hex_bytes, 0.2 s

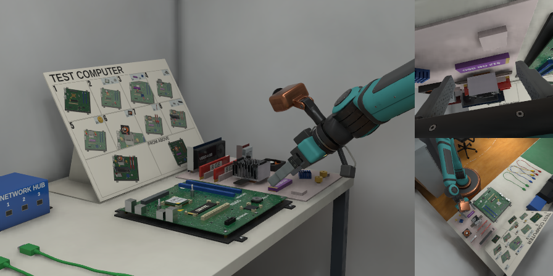R 170 358 1237, -60 70 39, -55 0 -84, 92. Camera 388, 0 22 98, 100 1 0

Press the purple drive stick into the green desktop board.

81A7FF862800800800294
